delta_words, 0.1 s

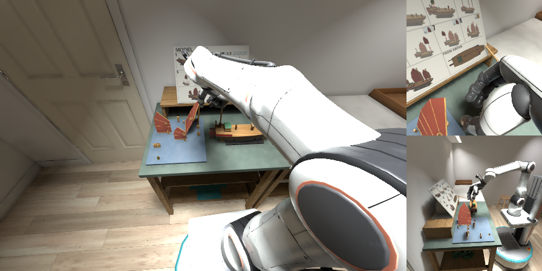R 17 409 594, -31 90 30, 83 10 55, 27, tips 22 40 177, 34 88 178, 9 88 178, -14 57 93, -30 56 84. Base. Head -8 47. Camera 648, 0 73 68, 100 0 0

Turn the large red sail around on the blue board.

R left 9 away 1 cw 6 tipleft 3 close 2t500503500i500500500m500500500r500500501l500500500 B500500500
